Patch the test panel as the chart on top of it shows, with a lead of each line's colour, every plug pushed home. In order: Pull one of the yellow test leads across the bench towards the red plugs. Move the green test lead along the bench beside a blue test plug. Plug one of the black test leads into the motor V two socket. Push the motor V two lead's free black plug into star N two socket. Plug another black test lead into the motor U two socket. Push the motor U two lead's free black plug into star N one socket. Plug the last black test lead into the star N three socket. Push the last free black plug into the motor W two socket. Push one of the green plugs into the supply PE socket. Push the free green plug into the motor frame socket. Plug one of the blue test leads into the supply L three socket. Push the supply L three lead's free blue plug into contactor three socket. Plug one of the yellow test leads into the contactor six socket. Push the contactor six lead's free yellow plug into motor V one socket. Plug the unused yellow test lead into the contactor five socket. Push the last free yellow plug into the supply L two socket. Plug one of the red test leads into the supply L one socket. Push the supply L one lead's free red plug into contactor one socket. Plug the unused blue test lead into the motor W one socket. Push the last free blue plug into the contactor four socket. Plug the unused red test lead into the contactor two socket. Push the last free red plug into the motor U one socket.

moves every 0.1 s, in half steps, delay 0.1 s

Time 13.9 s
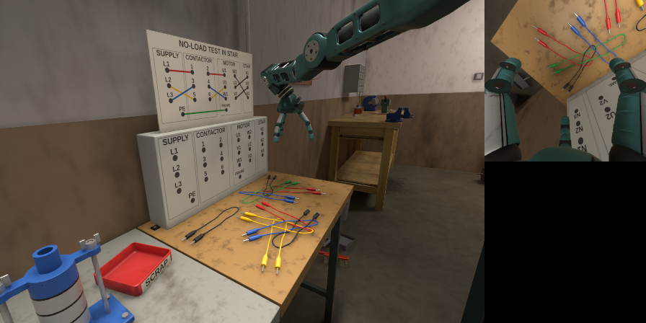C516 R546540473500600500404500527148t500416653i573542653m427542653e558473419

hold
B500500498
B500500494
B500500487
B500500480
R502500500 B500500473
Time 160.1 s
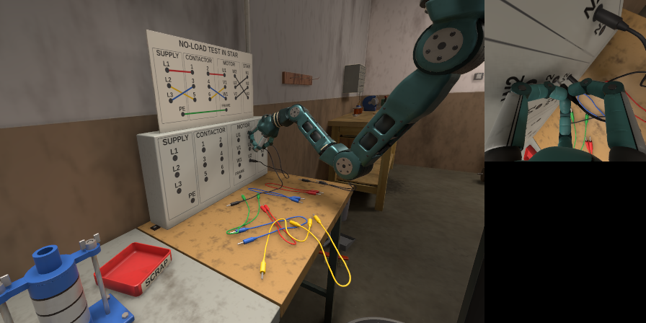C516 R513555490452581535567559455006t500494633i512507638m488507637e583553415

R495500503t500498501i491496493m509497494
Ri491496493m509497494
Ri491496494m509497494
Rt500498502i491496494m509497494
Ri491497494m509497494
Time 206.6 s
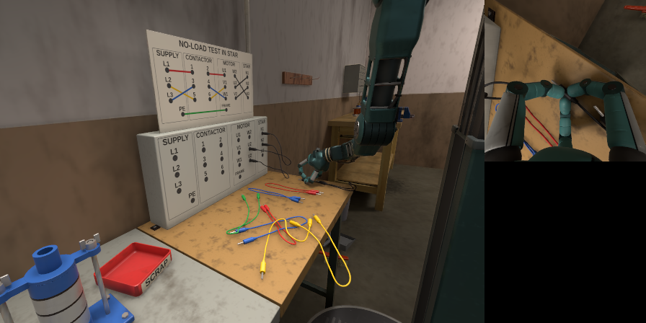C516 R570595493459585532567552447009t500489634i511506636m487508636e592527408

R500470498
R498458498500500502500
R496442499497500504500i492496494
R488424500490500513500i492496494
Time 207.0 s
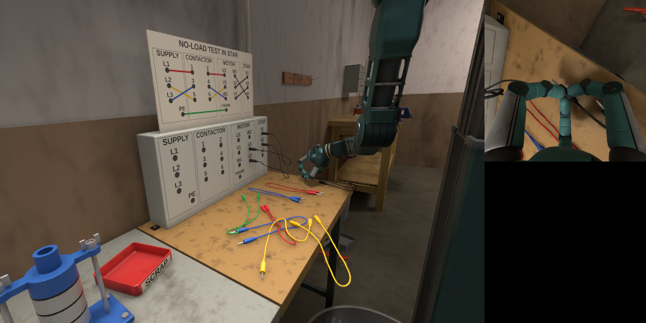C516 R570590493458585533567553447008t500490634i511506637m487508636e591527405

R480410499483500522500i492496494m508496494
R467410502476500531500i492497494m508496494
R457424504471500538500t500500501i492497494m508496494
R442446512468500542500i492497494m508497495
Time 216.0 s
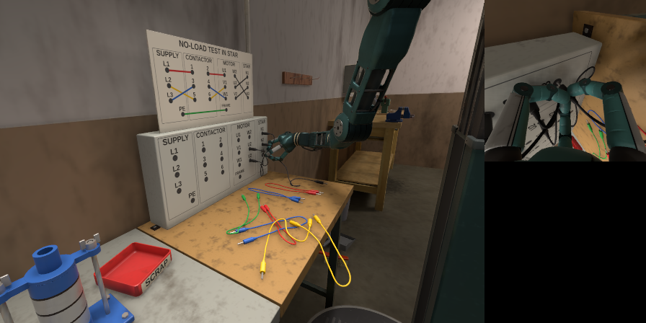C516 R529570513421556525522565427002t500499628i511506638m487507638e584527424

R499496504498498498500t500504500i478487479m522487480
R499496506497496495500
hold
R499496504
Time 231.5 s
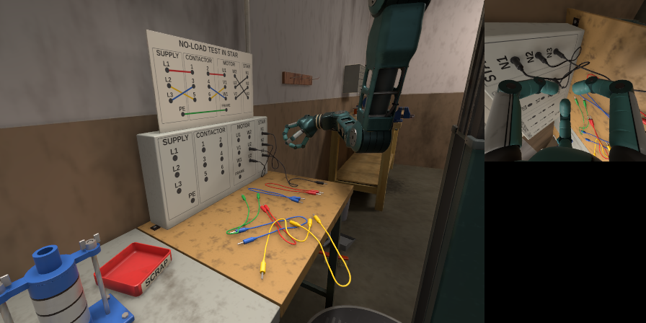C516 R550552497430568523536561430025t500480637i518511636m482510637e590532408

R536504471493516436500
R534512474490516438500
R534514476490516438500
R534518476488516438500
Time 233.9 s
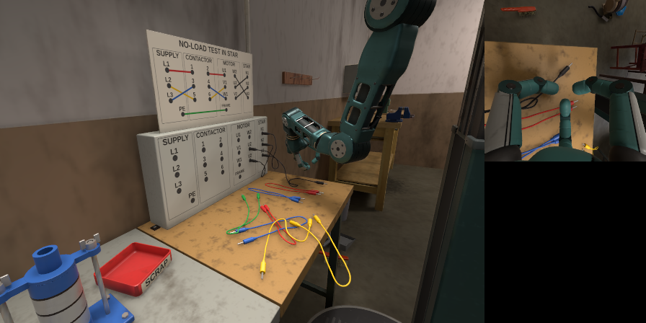C516 R572577482552585498537475410025t500480637i518511636m482510637e577539411

R500528500e497542504
hold
hold
hold
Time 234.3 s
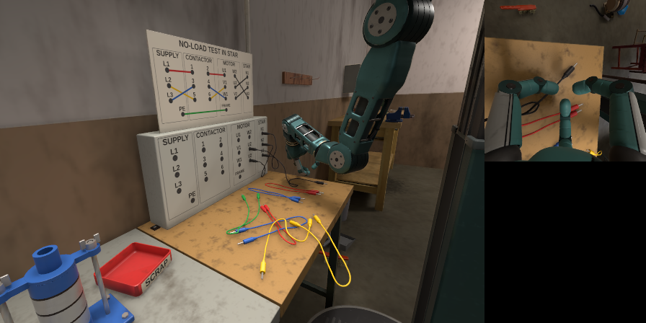C516 R572581482552585498537475410025t500480637i518511636m482510637e577547412

hold
hold
R500502500
hold
hold
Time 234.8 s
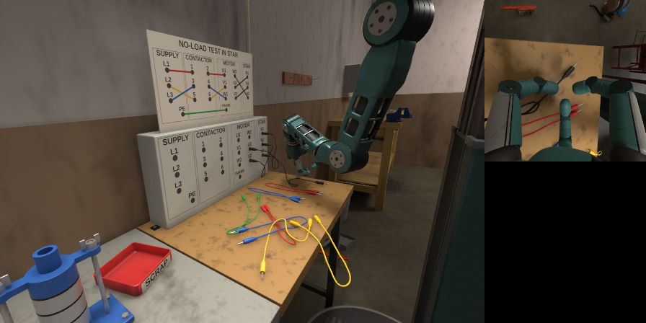C516 R572581482552585498537475410025t500480637i518511636m482510637e577547411

hold
R514512498500494500500
R529524496498490500500
R537532495498490498500
R537532497500490498500
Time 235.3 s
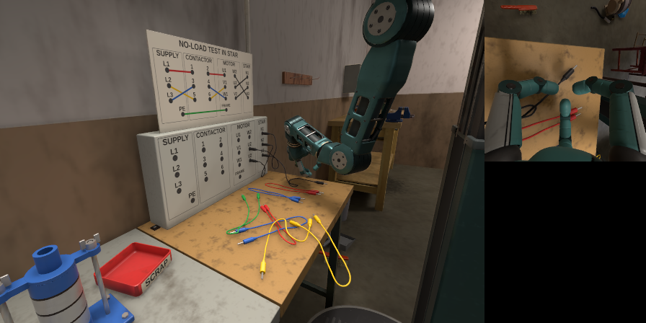C516 R575584482552585499540474412025t500480637i518511636m482510637e579547409

R537532495500490500500
R535530497498490500500
R525530497
R514530500
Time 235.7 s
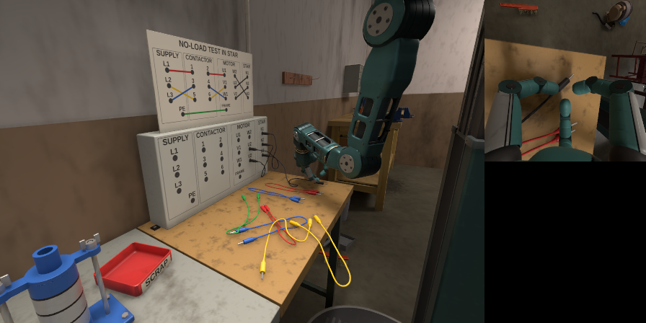C516 R582590481553585502546473415025t500480637i518511636m482510637e583549404

R506526499
R502518500t500504500i498499500m503498500
R500514500t500506500i496498500m505497500
R500512500i496498500
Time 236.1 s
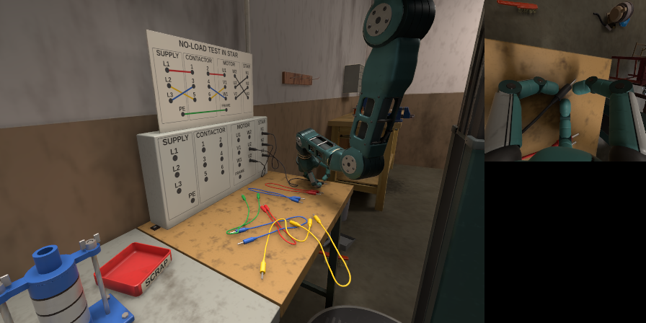C516 R584595481553585502546473416024t500480637i518510636m482510637e583549403

Rt500504500i496498500m504498500
Rt500504500i496498500m504498500
Rt500499500i496498500m499500500
Rt500500499i498499499m501499499
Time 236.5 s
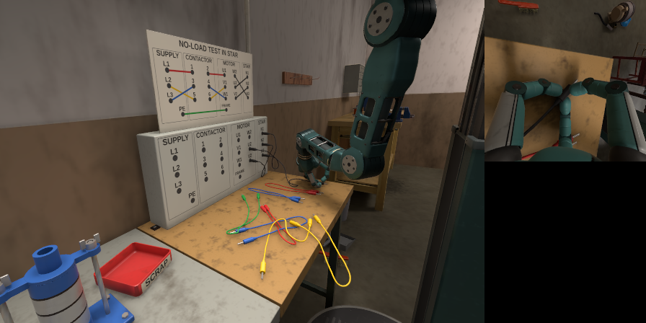C516 R584596481553585502547473416014t500486637i514508637m486508636e583549403

Rt500502497i496498497m504498497
hold
hold
Rt500503499i498499499
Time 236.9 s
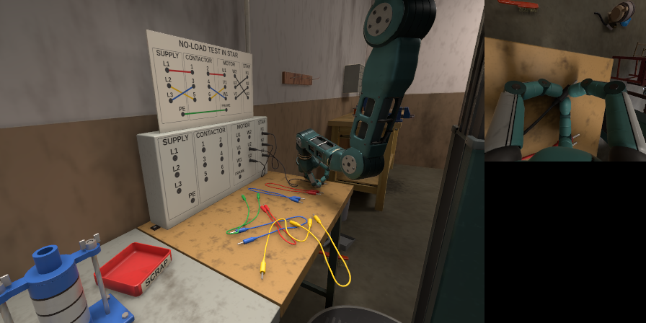C516 R584596481553585502547473416011t500486636i512507635m487507635e583549403

Rt500503498i498499499m504498498
Rt500504498i497498499m505497498
R502500500
R502492500
R502482500
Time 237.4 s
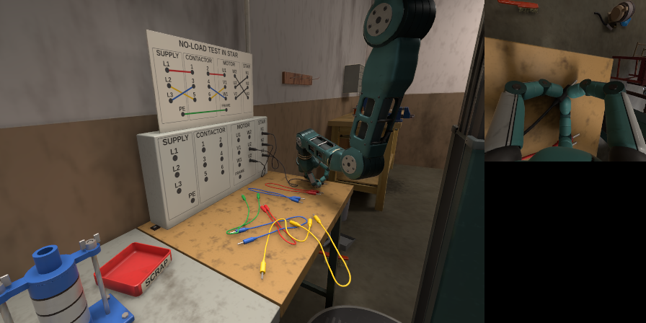C516 R584596481553585502546473416009t500487636i510506634m488507635e583549403

R500474500t500503498i501500501m503498498
Rm503498498
R500492500i502501502
Ri501500501m503497498
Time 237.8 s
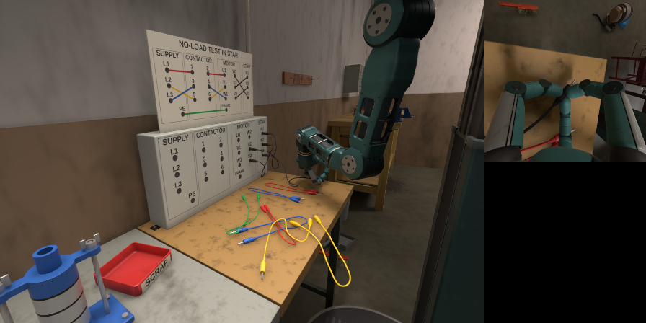C516 R584592481553585502546473416009t500487636i510506634m488507635e583549403

Rt500502499i502501502m501498499
Rm501498499
R500492500m501498499
R498480500i499500499m501498499e500482498
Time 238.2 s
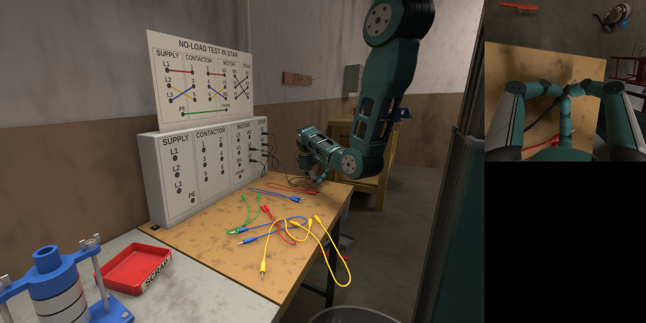C516 R584592481553585502546473416011t500486636i512507636m487507635e583549403

R498468500e500466498
R500456500e500456498
R502448500e500456500
R500446500e500456500
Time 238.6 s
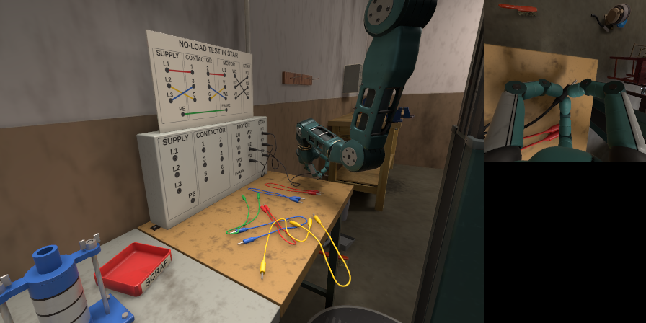C516 R584584481553585502546473416011t500486636i511506635m487507635e583543404

R500452500e500456500
R500458500e500456498
R500458500e500456498
R500458500e500456498
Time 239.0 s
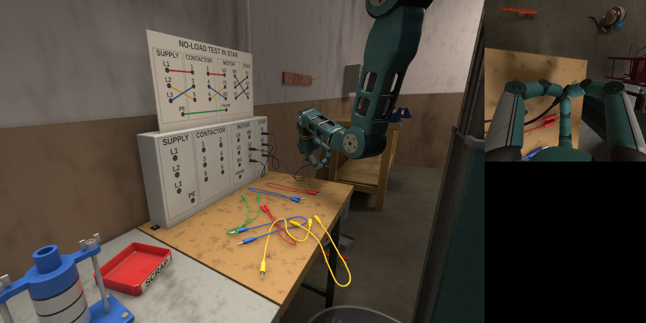C516 R584574481553585502546473416011t500486636i511506635m487507635e583534404

R500458500e500456498
R500454500e500456498
R500456500e500456498
R500454500e500456498
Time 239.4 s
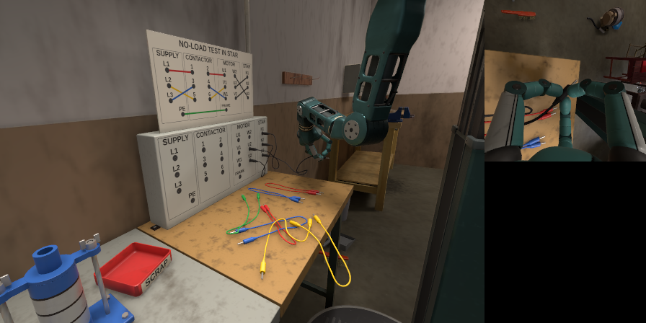C516 R584565481553585502546473415011t500486636i511506635m487507635e583525404

R500456500e500456498
R500458500e500456498
R500464500e500456498
R500472500e501460496
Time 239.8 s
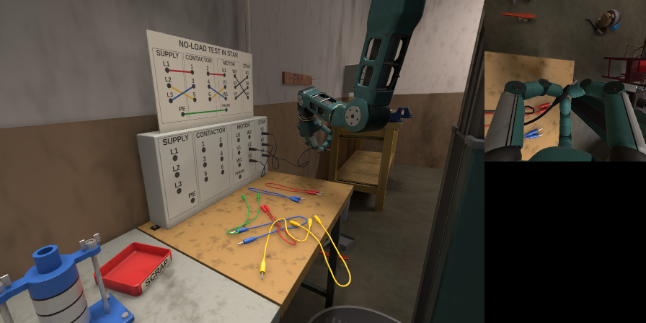C516 R584556481553585502546473415011t500486636i511506635m487507635e583516404

R500484500e501476496
hold
hold
hold
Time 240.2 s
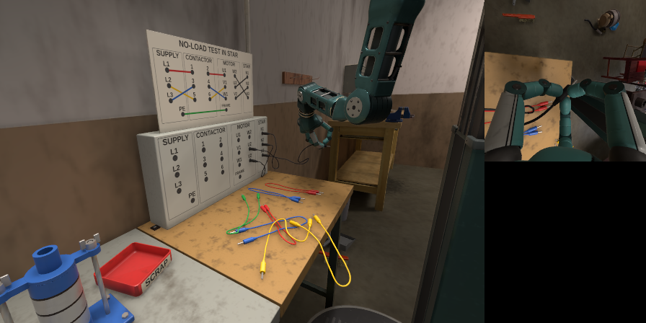C516 R584553481553585502546473415011t500486636i511506635m487507635e583510403

Rm501498499
Rm501498499
R492492501500490500500m501498499
R480480499502476500500m501498499
R466474497502458498500m501498499
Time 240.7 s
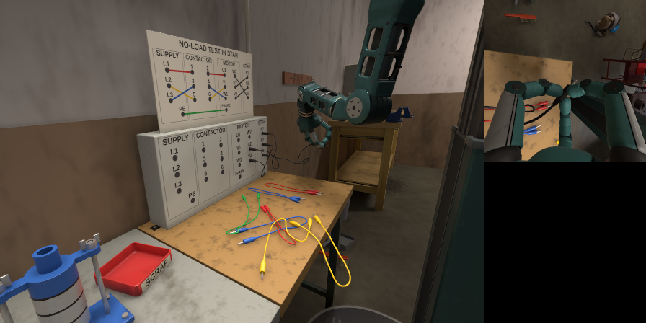C516 R583552481553585505550473418011t500486636i511506635m487508636e583511403

R454476498501442496500m501498499
R446482497501432496500i499499499m502498499
R442484498502430498500t500502498i498499498m502497498
R440486498502430498500t500503498i498498498m503497498
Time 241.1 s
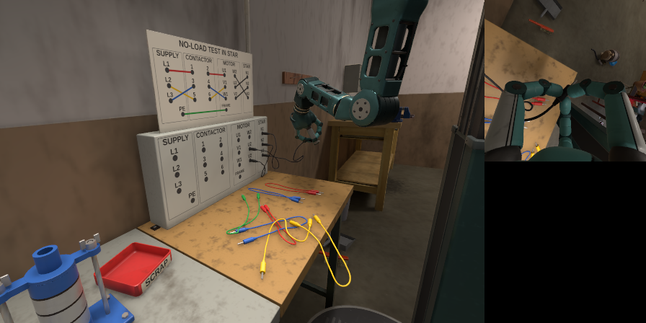C516 R572547481547583530582473449010t500487636i511506634m487508636e585511397

R440488498503430496500m504496498
R438490498503430496500t500504497i498498499m504496497
R437490499502430498500i498498499m505495497
R437490501502430500500m505495496
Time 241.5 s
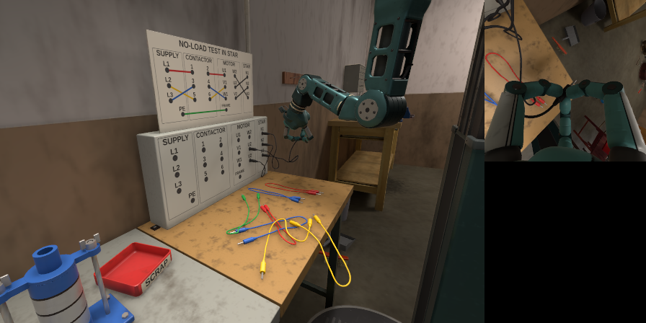C516 R560545481531582549595471488009t500487636i509505633m488507635e586512394

R439490502504430501500m504495496
R439490504504430499500i500499500m504495497
R437492505504430499500i500499500m504495496
R436494507504428501500i500499500m504495496
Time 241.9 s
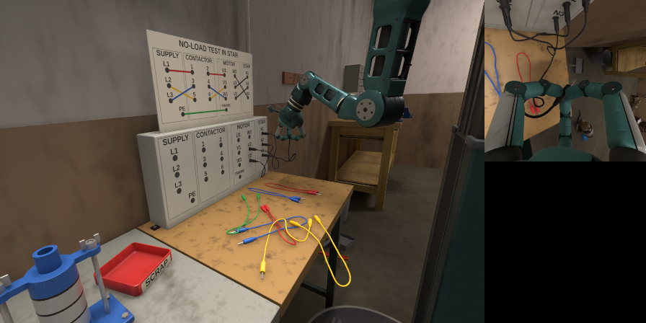C516 R545543482500580560587470540008t500487636i509505633m488507635e585511397

R436496507502428500500i500499500m504495496
R436494509502430502500i500499500m504495496
R434496511504430503500i500499500m504495496
R434500513504430503500i500499500m504495496
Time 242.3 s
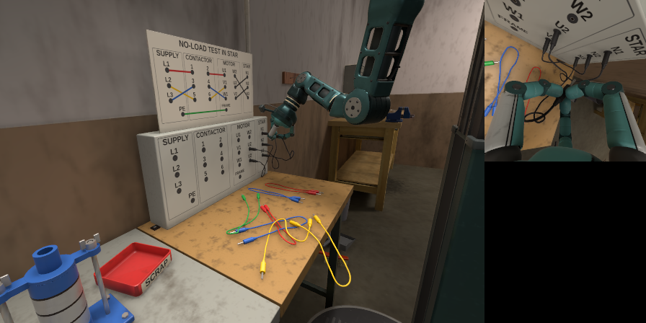C516 R530542484470578555557469576008t500487636i509505633m488507635e581510407

R431502517504430503500m504494496
R436504522502442502500i500499501m504494496
R448506523500460502500i500499501m504494496
R468504516500478500500i502500502m503495498
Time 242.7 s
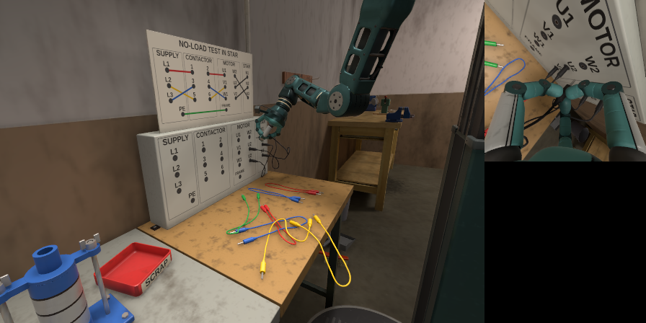C516 R518543487450577541525468591008t500487636i509505633m488507635e577506418

Rt500503498i503501502m502496498
R498500500i503500502m502496498
Ri502500501m502496498
Rt500502499i502500501m501498499
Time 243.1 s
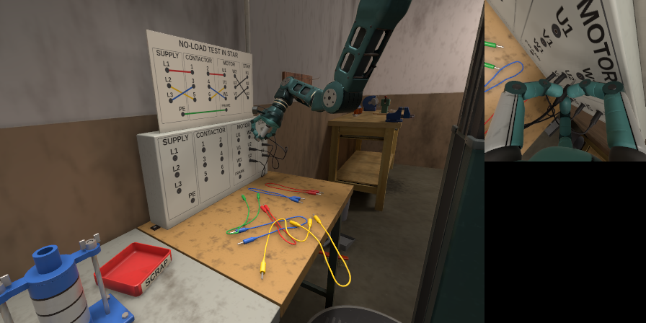C516 R515544488448577537519468593010t500487636i511506635m488507636e574504423

R500500500i502500501m501498499
Ri500500499m501498499
Rm502497498
Rm502497498
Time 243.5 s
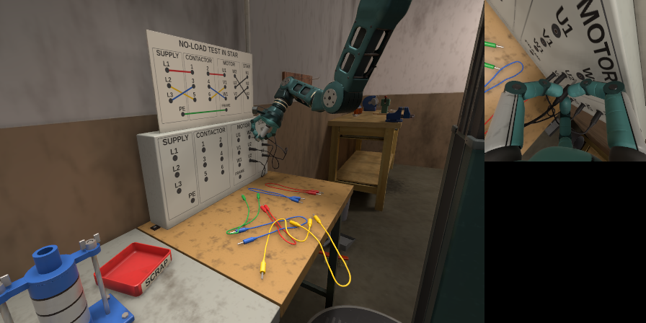C516 R515544488448577537519468593011t500487636i511506635m487507636e574504423

Rm502497499
R498502502505500507500m502498498
R495506505514500516500m502498499
R493506505514500516500m502497498
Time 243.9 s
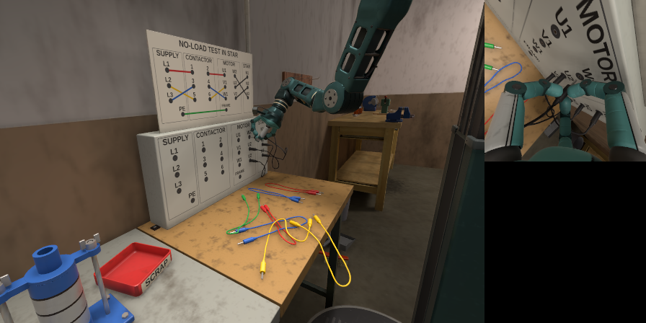C516 R515544488446574539520466592010t500487636i511506634m487507635e574504422

R495502505507500509500m502498499
R495500505m502498499
R493500505m502498499
R494500503m502497498
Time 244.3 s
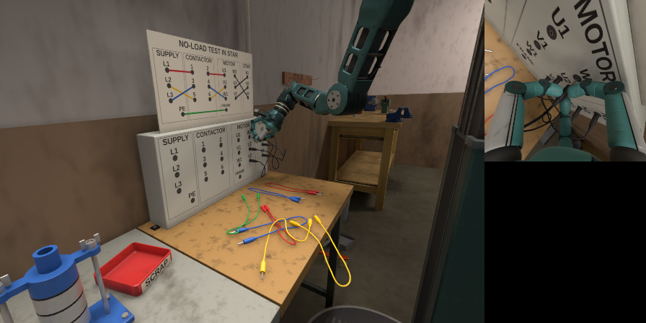C516 R514544490441569543523463590010t500487636i511506634m487507636e576506420

R496500501m502497498
R496498501i499500500m502497498
Rt500503498i498499499m503497498
Rm503496498
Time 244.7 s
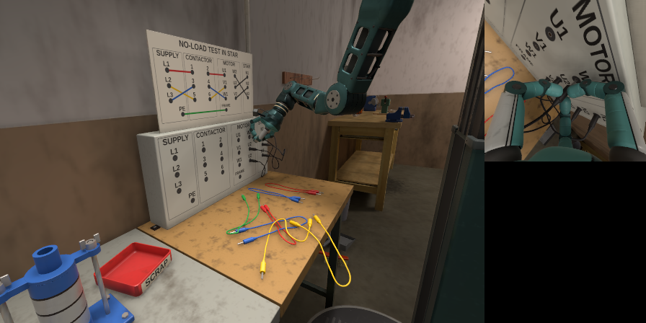C516 R513544490442569543523463590010t500487636i510506634m488507635e576505421

Ri498499499m504496498
Rt500504497i498499498m504495497
Ri497498498m504495497
Rm504495497
R500500500i498499500m504495497
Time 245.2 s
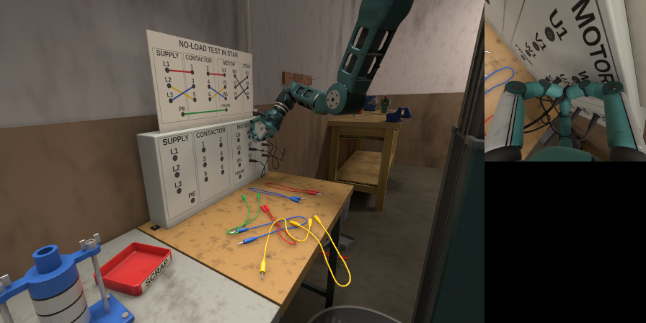C516 R513544490442569543523463590008t500487635i509505633m488507635e576505421

R502500498m504495497
R501500496i499499500m504495497
R499498496t500502499i501501501m502496498
R498496498m502496498
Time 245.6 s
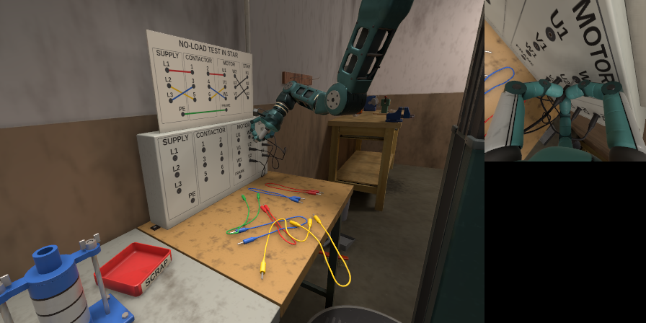C516 R513544489442569543523463590008t500487635i509505633m488507635e576506420

R498498500m502496498
R498500502i502501501m502496498
R495500503t500502499i502501501m501498499
Rm501498499
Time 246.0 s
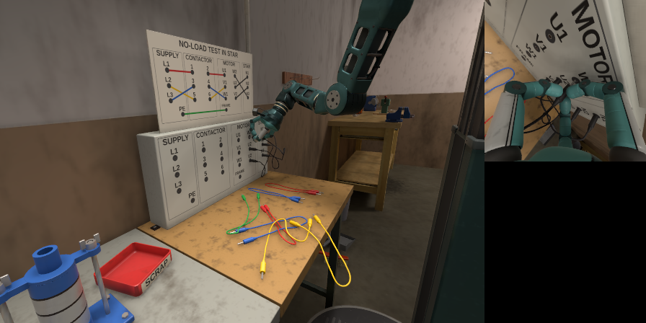C516 R513544490442569543523463590009t500487636i510506634m488507635e576505420

R495500503m501498499
Rm502497499
Rm502497499
Rm502497499
Rm502497499
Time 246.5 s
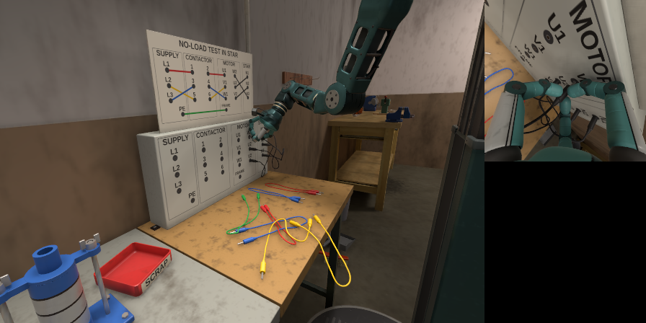C516 R512544490442569543523463590011t500486636i511506634m487507636e575505421

Rm502497499
Rm502497499
Ri499500500m502497498
R500500502500496500500t500504497i497498498m504495496
R499500504502490502500t500506496i494496496m507494494
R501500504507490507500m507494495
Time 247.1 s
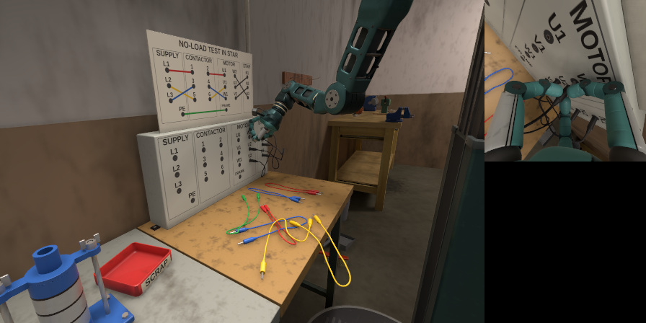C516 R512544490441569542521463591009t500487636i510506634m488507635e575505421

R502500502512496516500t500507496i494497497m508493494
R500500500517500525500t500508494i494496496m510492492
R500500500521500527500t500509493i493496495m512491490
R500498500521500527500i494497496m512491490
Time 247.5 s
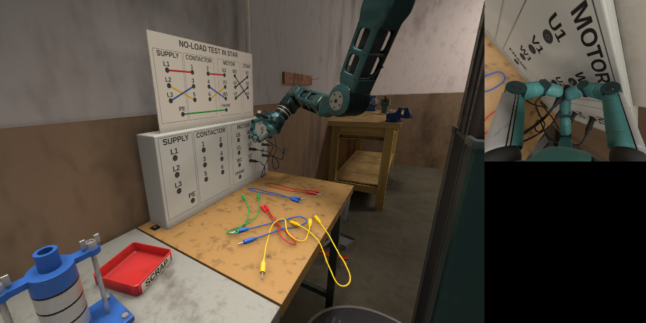C516 R512543491430554547524457587006t500487636i506504631m488507635e579507417

R500498500517500523500i496498498m512490489
Ri497498499m512490489
R498500502498500498500t500510492m513489488
R498500500495500493500t500511491i495497498m514488486
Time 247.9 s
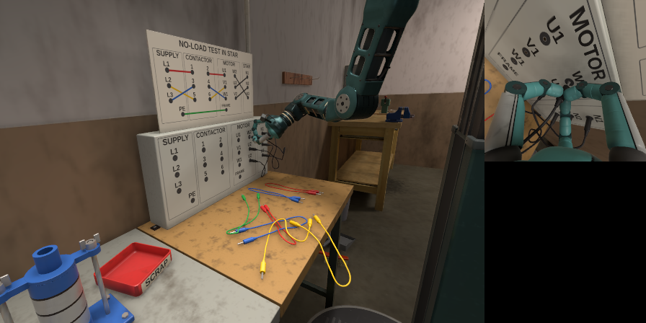C516 R512543491425544550528453583006t500487636i506503631m487507636e580508414

R498500500497500495500t500513490i493496496m516487484
R498500500498500498500t500513489m517487483
Rt500510492i497498500m513488488
Rt500511491i496497499m514488486
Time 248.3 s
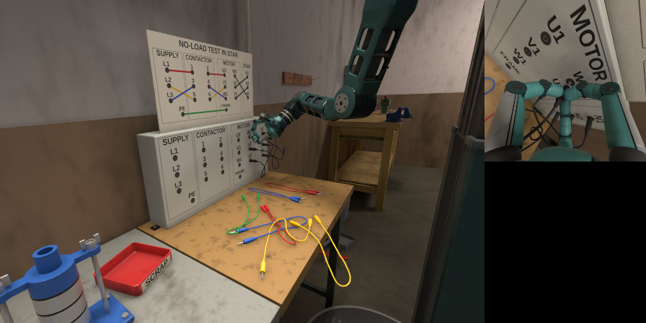C516 R512543491427547549527454585006t500487636i506503631m487507636e580508415

Rt500513490i494496498m516486484
Rt500514489i493496496m517486482
Rm517486482
Rm517486481
Rt500514488m517485481
Rt500517485i490494493m521484476
R498498500i489494493m521483476
Rt500518484m522483475
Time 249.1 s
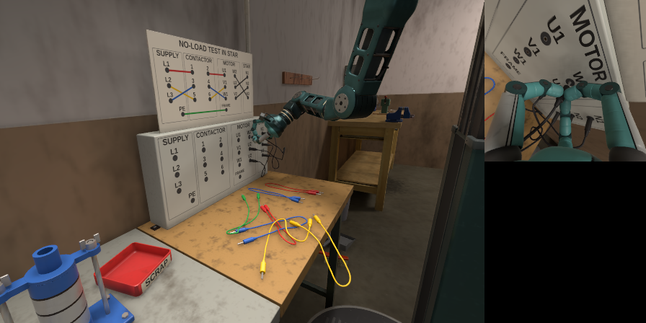C516 R512543491427547549527454585006t500487636i506503631m487507636e580508415

R496498499i490494495m522483475
Rm522483474
R496498501i491495496m522483474
R494500503t499518483i491495496m522483473
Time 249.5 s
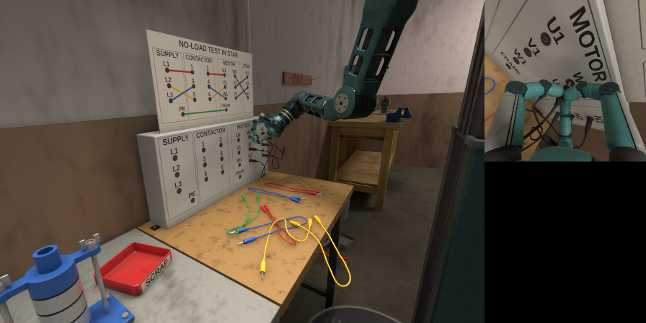C516 R512543491427548549527454585005t500488636i506503630m487507636e580508415

Rm522483473
R493500505i491495496m522482473
R493500505t499518483i491495497m522482473
R493498505i492495497m522482473
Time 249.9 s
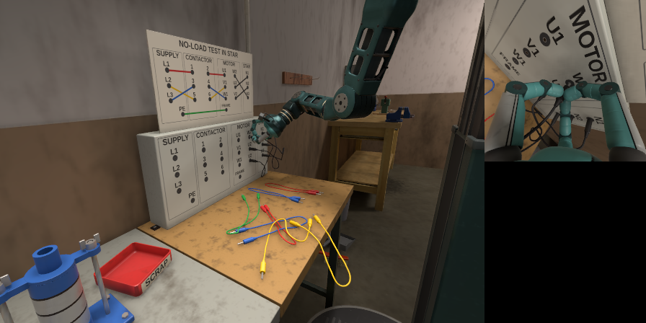C516 R511543491427547549527454585005t500488636i506503630m487507636e579508415

R494498503t499518482m522482472
R494498503t499518482i492496498m522482472
Rt499518482m522482472
Rt499518482m522482472
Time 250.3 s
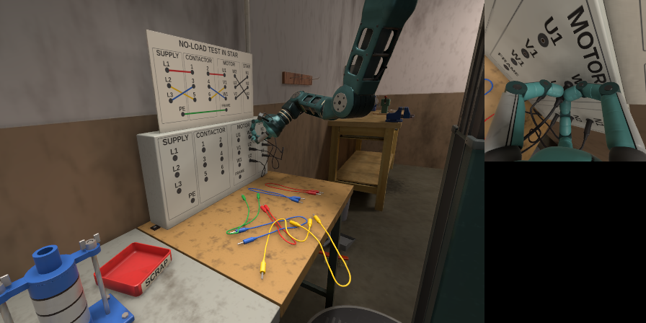C516 R511543492427548549527454585006t500488636i506503630m487507636e579507416

Rt499518482i493496499m522482472
Rt499518482m522482472
Rm522482471
Rt499519481m522482471
Ri494497500m522482472
Rt499519481m522482471
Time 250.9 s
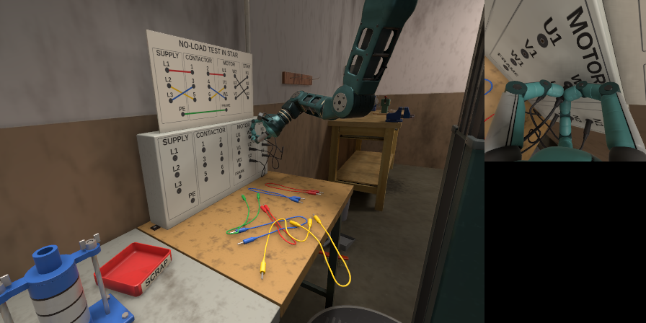C516 R511543492427547549527454585006t500488636i506503631m487507636e579507416

R498500500t499519481m522482471
Rt499519481m522482471
Rt499519481i495497501m522482472
Rt499519481m522482472
Rt499519481m522481471
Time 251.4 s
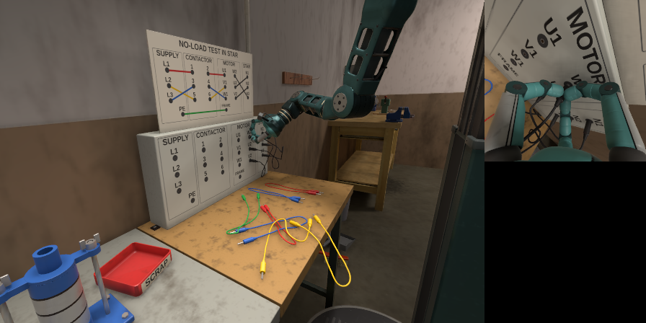C516 R511543492427547549527454585006t500488636i506503632m487507636e579507416

R500500500t499519481m522482472
Ri493497498m522481470
Rt499519480m522481470
Rm522481470
